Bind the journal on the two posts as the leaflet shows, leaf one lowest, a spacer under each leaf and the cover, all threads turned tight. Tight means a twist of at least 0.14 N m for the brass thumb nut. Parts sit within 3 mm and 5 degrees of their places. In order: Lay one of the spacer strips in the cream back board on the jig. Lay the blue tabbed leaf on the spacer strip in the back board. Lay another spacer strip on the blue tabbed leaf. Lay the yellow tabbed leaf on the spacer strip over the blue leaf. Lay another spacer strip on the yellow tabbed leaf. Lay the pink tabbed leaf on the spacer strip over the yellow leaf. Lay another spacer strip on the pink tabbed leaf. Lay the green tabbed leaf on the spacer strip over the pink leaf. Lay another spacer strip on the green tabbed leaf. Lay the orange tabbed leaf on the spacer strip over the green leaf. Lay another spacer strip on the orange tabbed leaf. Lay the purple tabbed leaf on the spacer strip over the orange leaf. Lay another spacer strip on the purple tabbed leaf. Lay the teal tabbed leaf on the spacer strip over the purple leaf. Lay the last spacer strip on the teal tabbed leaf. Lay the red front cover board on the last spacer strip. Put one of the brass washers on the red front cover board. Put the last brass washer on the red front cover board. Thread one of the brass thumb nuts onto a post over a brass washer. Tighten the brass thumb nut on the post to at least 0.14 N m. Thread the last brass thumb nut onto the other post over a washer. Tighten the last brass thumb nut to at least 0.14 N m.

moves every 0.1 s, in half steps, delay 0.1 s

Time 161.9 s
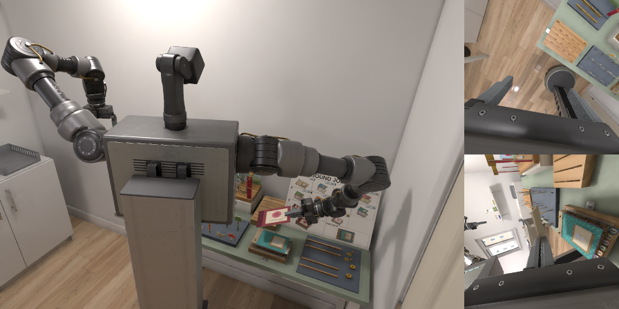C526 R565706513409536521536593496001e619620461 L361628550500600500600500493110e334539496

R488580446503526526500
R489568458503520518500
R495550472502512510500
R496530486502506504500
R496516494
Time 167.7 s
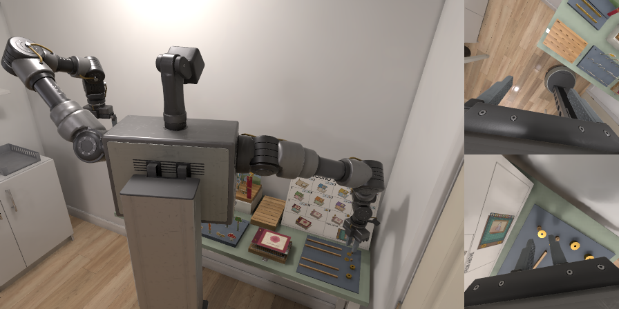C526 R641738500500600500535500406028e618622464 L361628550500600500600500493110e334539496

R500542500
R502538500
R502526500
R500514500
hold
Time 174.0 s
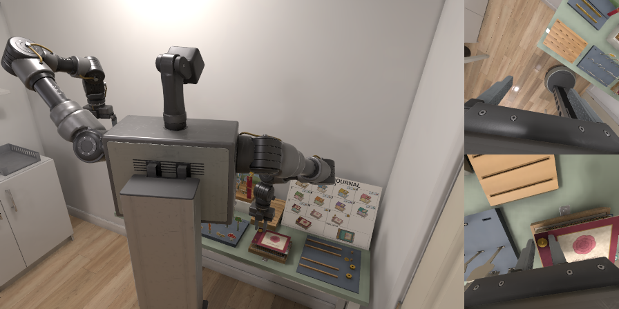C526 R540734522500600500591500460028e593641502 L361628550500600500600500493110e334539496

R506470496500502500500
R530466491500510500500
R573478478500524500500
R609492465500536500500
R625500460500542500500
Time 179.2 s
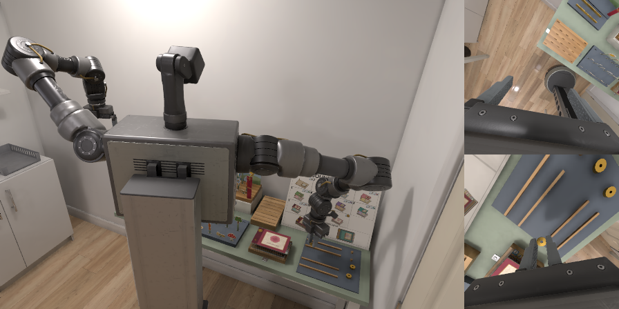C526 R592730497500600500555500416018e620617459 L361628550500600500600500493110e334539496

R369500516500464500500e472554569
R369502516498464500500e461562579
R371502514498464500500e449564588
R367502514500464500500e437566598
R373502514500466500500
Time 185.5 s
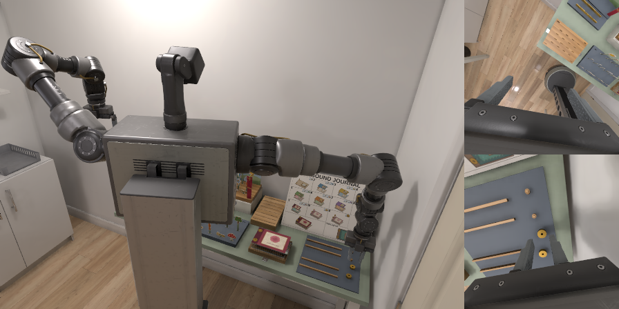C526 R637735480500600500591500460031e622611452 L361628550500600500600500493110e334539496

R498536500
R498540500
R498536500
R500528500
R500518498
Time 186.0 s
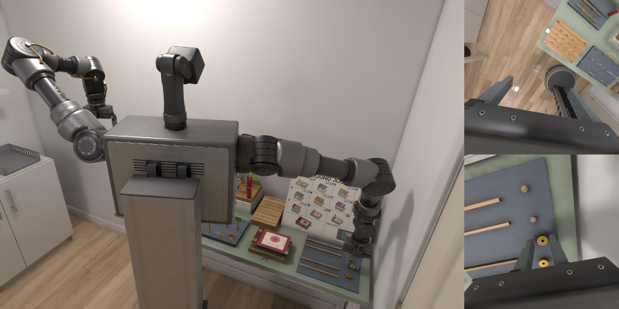C526 R637744480500600500591500460031e620618456 L361628550500600500600500493110e334539496

R500510500
hold
hold
hold
R500500500500500500481
hold
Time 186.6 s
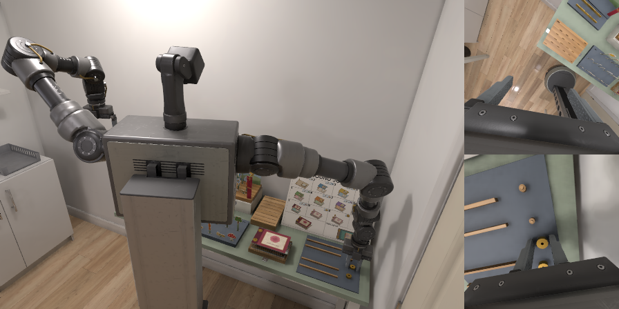C526 R637746480500600500591500460031e620620457 L361628550500600500600500493110e334539496

hold
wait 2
R500498500
R500484500
R500458500
R488434506500490500500
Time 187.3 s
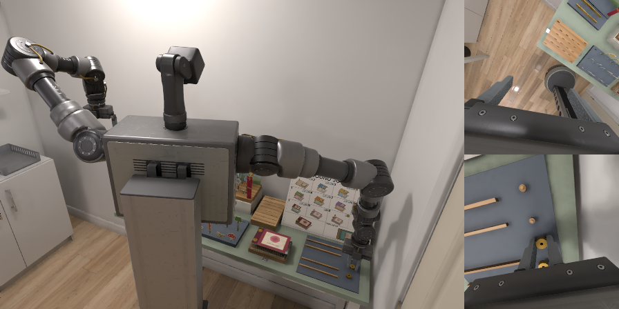C526 R637745480500600500591500460021e620619456 L361628550500600500600500493110e334539496

R466414515500474500500
R435426530500450500500
R405460545500426502500
R384490556500410502500
R378502558498404500500e494524548
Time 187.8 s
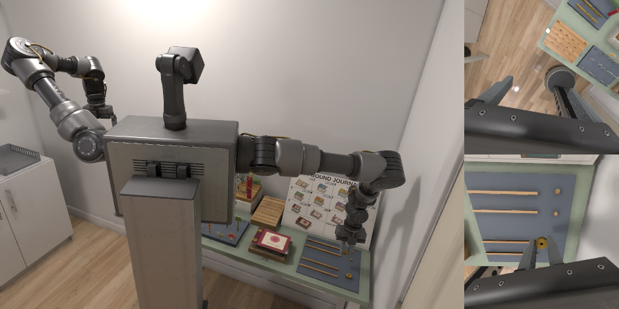C526 R624729486500600500600500492021e622608450 L361628549500600500600500493110e334539496

R378502558498404500500e492526560
R380502558500404500500
R380502554500406502500
R376500556500404502500
R378500558500406500500
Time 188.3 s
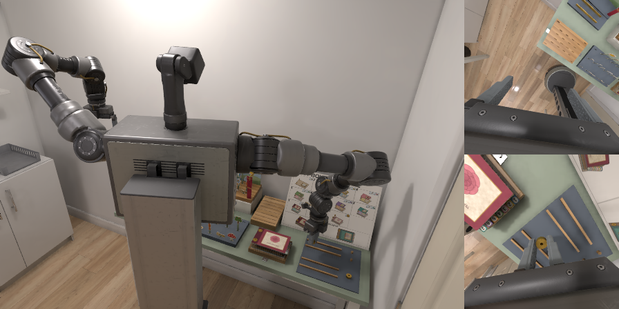C526 R593729500500600500570500571021e620615465 L361628550500600500600500493110e334539496

R380502558500406500500
R378502558498406500500e446538612
R380502556498406500500e436532616
R386500552500412500500
R398500547500422500500
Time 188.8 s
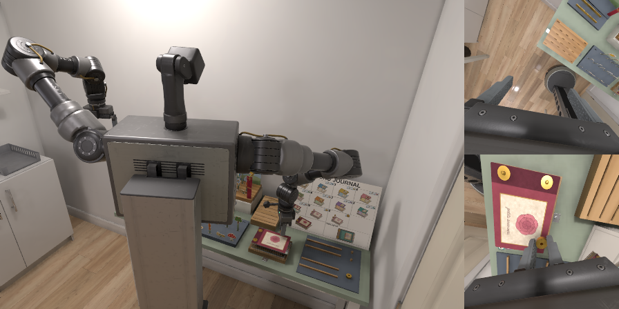C526 R561729515500600500492500600021e607626492 L361628550500600500600500493110e334539496

R425500534500440500500
R451500522500460500500
R474500513500478500500
R488500506500490500500
R494500502
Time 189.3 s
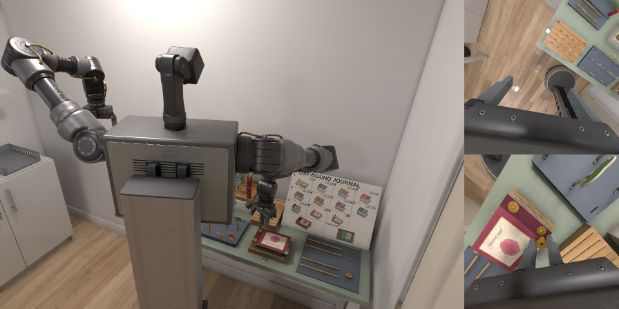C526 R544729523500600500446501584021e594630508 L361628550500600500600500493110e334539496

hold
hold
hold
hold
R502500500500498500500
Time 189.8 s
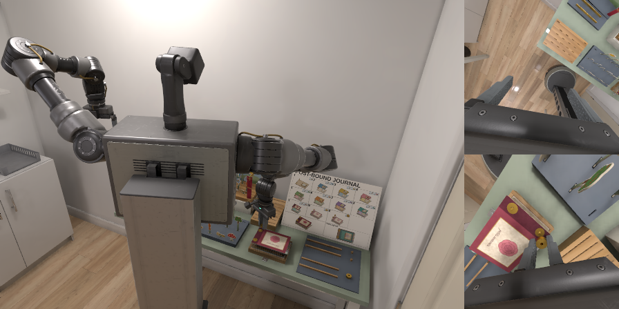C526 R543729524500600500445500584021e594630508 L361628550500600500600500493110e334539496

hold
R500500500
hold
R498500498500498500500
R494502494500480500500
R490504492500460500500
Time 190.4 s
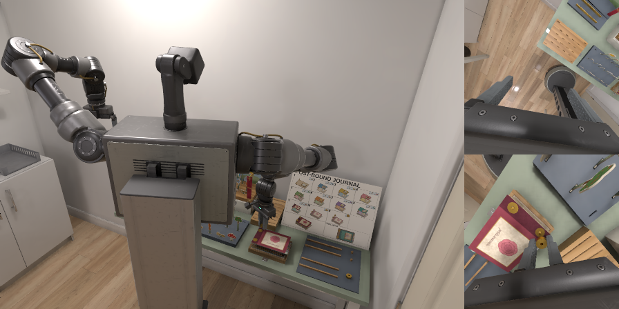C526 R543730523500600500443500582021e594630508 L361628550500600500600500493110e334539496

R488506492500456500500
R492504494500464500500e492490514
R494504496500478502500e494486514
R498502500
R500506498e496494506
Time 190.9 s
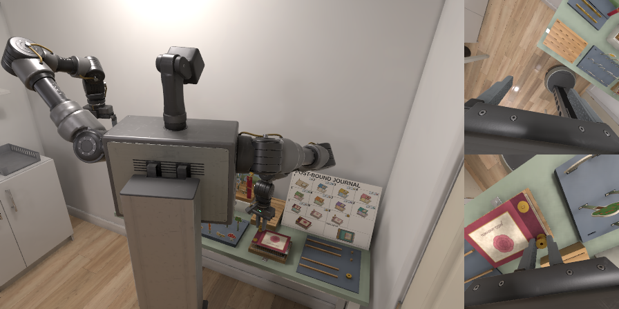C526 R540731522500600500421500562021e592629511 L361628550500600500600500493110e334539496

R502506500e494490510
R500506500e492494510
R500506500500502500500e492498508
R500504500500512500500
R502504500500528500500
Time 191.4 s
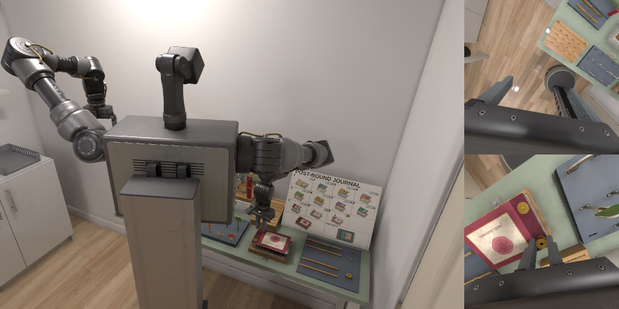C526 R540732522500600500422500563021e591627513 L361628550500600500600500493110e334539496

R502504498500564500500
R502504498500600500500
R502504498500620500500
R502504498500622500500
R502504498500624500500e502514490
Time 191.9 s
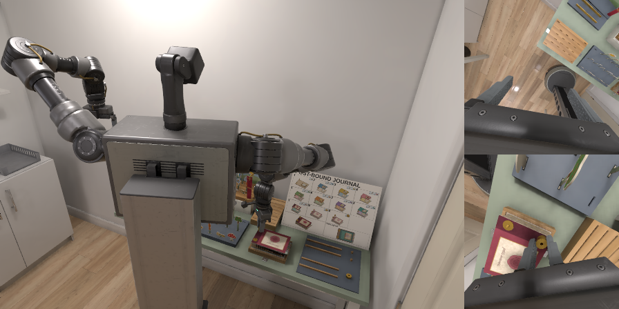C526 R540732522500600500485500599021e592629511 L361628550500600500600500493110e334539496

R502504498500624500500
R500504498500624500500
R500504498500624500500
R500504498500624500500
R500504498500624500500
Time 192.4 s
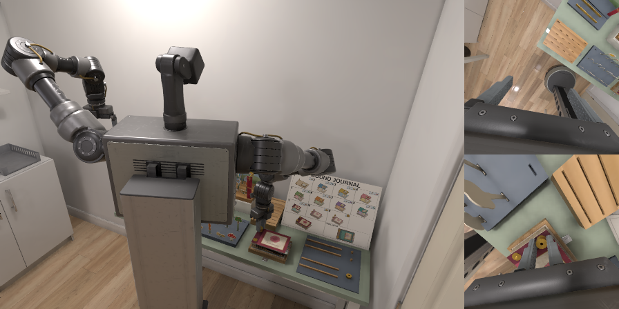C526 R540732522500600500582500558021e593633508 L361628550500600500600500493110e334539496

R500504496500622500500e502512490
R500504496500624500500
R500504498500626500500
R500504498498624500500
R500504498500624502500
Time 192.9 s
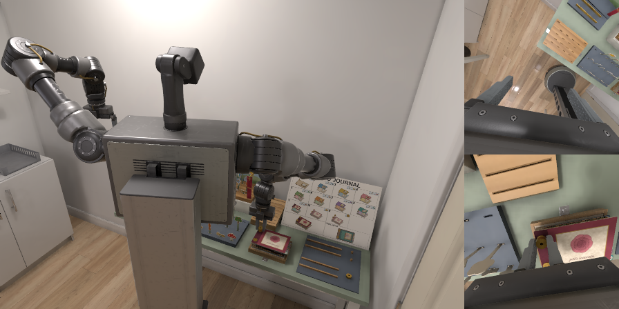C526 R540732522500600500588500453021e593637505 L361628550500600500600500493110e334539496

R500504498500626500500
R500504498500624500500e498512492
R500504498500624500500
R500504498500624500500
R500504498500624502500
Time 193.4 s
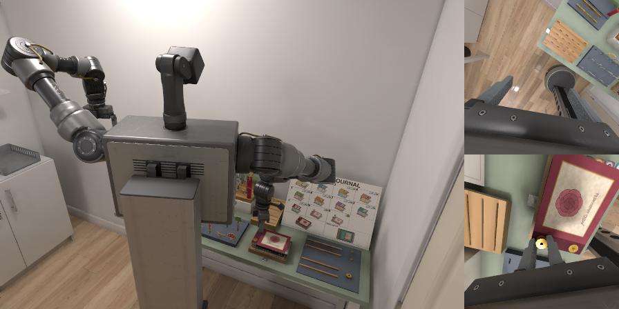C526 R541732522500600500499500400021e593640502 L361628550500600500600500493110e334539496

R500504500500624502500
R500504500500624500500e498506496
R500504500500624500500e498496506
R500504500500624500500
R500504500500624500500
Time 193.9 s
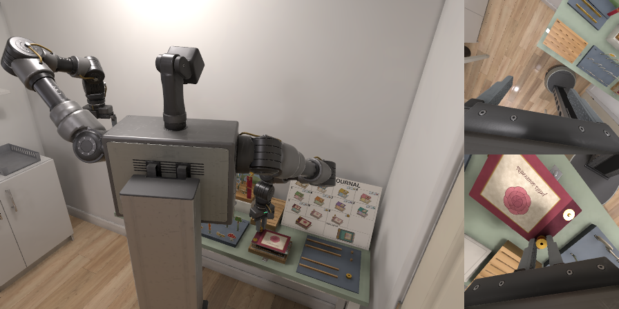C526 R540732522500600500410500456021e593642501 L361628549500600500600500493110e334539496

R500504500500616500500e500510492
R500502500500576500500
hold
hold
hold
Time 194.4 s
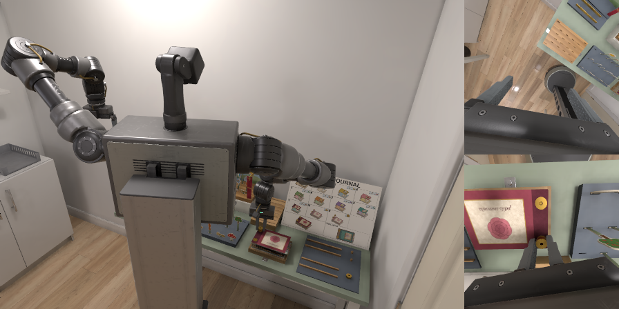C526 R540732522500600500402500521021e593643500 L361628549500600500600500493110e334539496

R500504500500452500510
R500504498500402500507
R500504498500378500500
R500504498500374500500
R500500502500374500500e502482512
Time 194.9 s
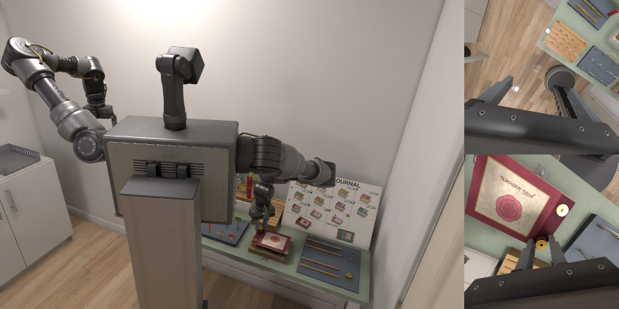C526 R540733522500600500410500456028e593642500 L361628550500600500600500493110e334539496

R500498500500374500500
R500500500500376500500
R500500498500376500500
R500500500500376500500
R500500500500376500500e497484516
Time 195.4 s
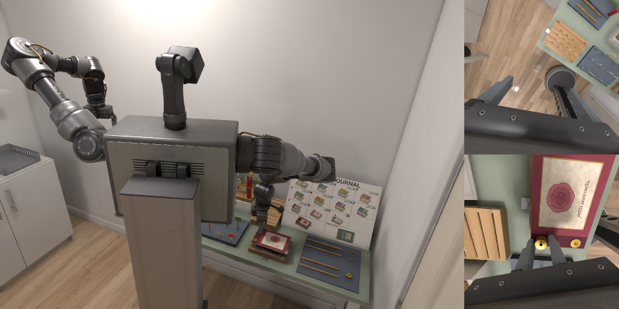C526 R540733522500600500501500400028e593639503 L361628550500600500600500493110e334539496

R500500500500376500500
R500498500500376500500
R500500500500376500500
R500500500500378500500
R502500500500376500500e495482516
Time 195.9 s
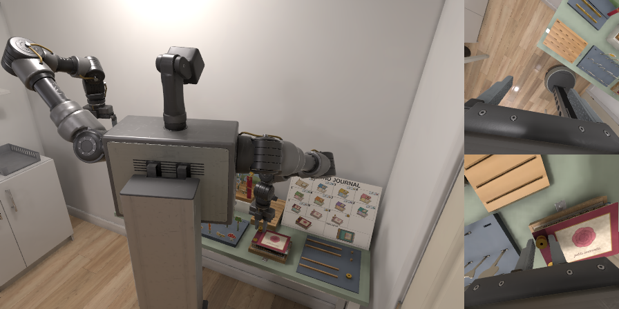C526 R540733522500600500590500456028e593635506 L361628550500600500600500493110e334539496

R500500500500374500500
R500500500500376500500
R500500500500376500500
R500498500500376500500
R500498500500376500500e496482514
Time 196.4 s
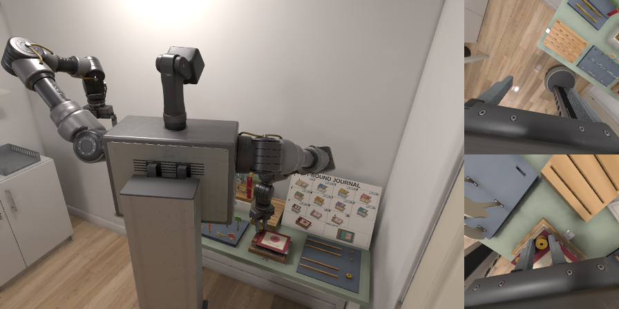C526 R541733522500600500578500562028e592632509 L361628550500600500600500493110e334539496

R500500498500376500500
R500500500500376500500
R500500498500378500500
R500500500500394500484e494484514
R500500500500474500500
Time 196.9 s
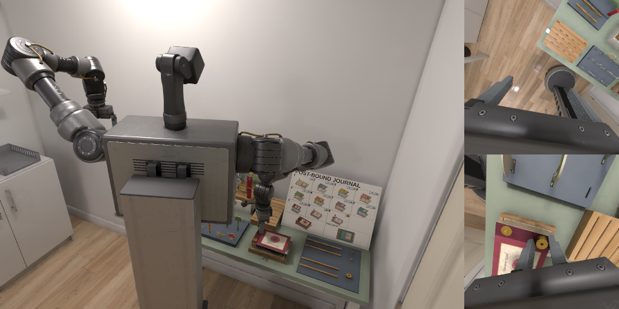C526 R541733522500600500480500598028e591628512 L361628550500600500600500493110e334539496

R500500500500564500500
R500500498500614500500
R500500500500626502500
R500500500500626502500e506512488
R500500500500624500500
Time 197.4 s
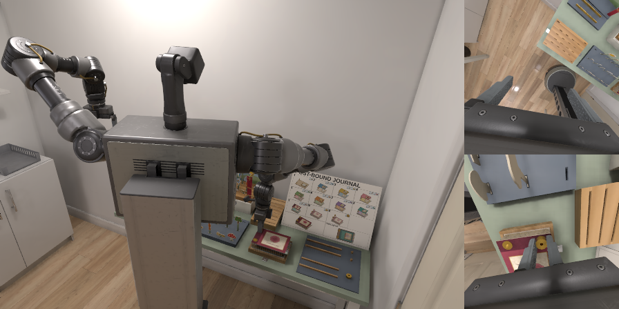C526 R540733522500600500534500594020e591630511 L361628550500600500600500493110e334539496

R500500498500624500500
R500500500500624500500
R500500500500624500500
R500500500500624500500
R500500500500626500500e502510490
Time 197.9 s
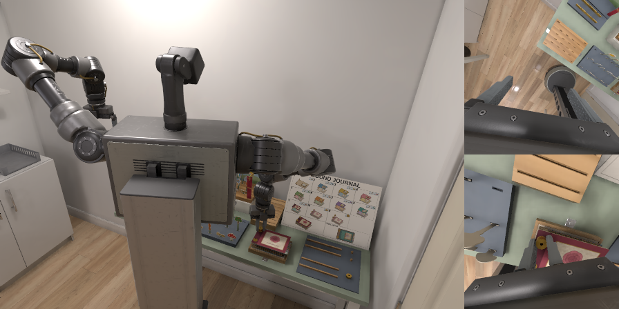C526 R540733522500600500600500500020e593633508 L361628550500600500600500493110e334539496

R500500500500626500500
R500500500500624500500
R500500498500624500500
R500500498500624500500e502510490
R502500498500624500500
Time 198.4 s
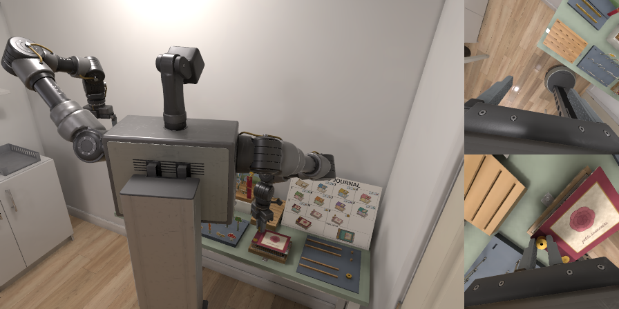C526 R540733522500600500543500410020e593637504 L361628550500600500600500493110e334539496

R502500500500624500500
R500500500500624500500
R500500500500624500500
R500500500500624500490e500510494
R500500500500622500500
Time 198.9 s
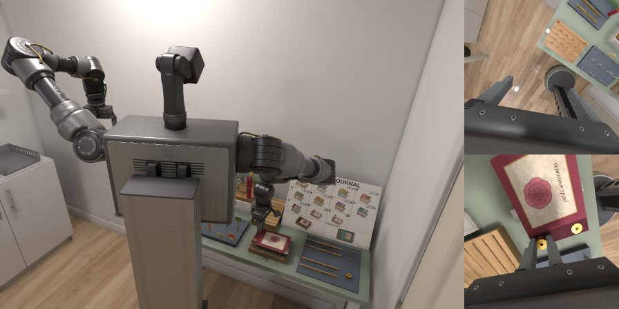C526 R540733522500600500437500422020e593641501 L361628550500600500600500493110e334539496

R500500500500622500500
R500500500500624500500
R500500498500616500500
R500500498500576500500
hold
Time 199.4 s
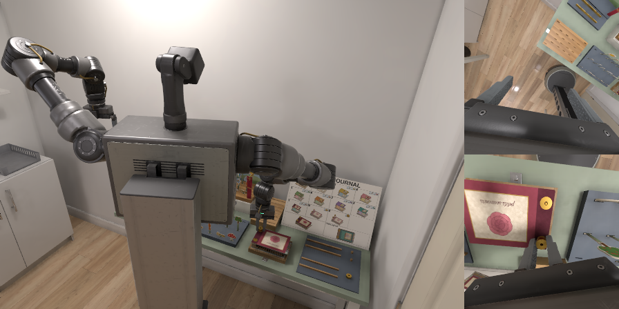C526 R540733522500600500401500516020e593644499 L361628550500600500600500493110e334539496

hold
R500500500500500500500
hold
R500500500500474500510e502490506
R500498500500426500508
R500498500500390500500
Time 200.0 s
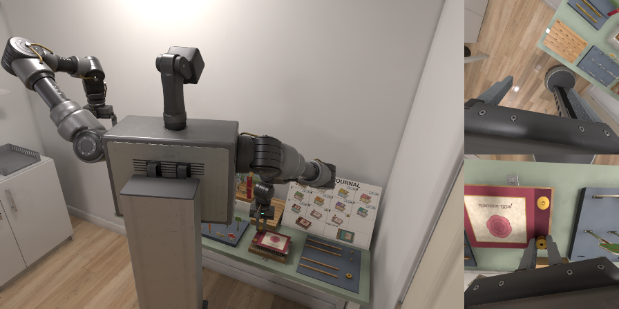C526 R540733522500600500400500508025e593644499 L361628550500600500600500493110e334539496

R500500500500376500500
R500500500500378500500
R500498500500376500500e502484512
R500498500500376500500
R500500500500376500500
